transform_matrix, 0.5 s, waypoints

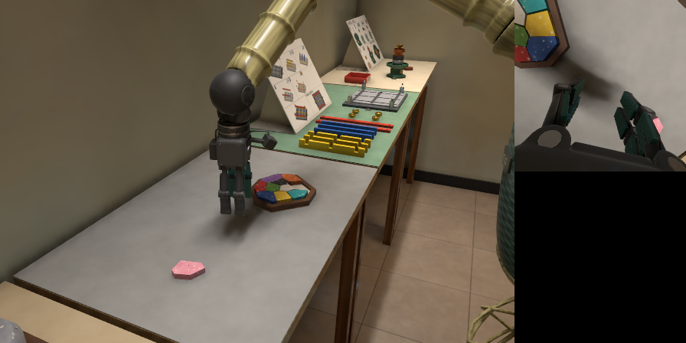R 683 3 78, 0 -1 -100, -19 98 -1, 64. Camera 356 755 517, 32 -85 -42, -94 -34 -1
matrix: -0.982 -0.191 -0.003 0.683 -0.191 0.981 -0.010 0.003 0.005 -0.009 -1.000 0.078; gripper: 0.064

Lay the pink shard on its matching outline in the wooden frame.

matrix: -0.986 -0.168 0.000 0.708 -0.168 0.986 0.001 0.159 0.000 0.001 -1.000 0.055
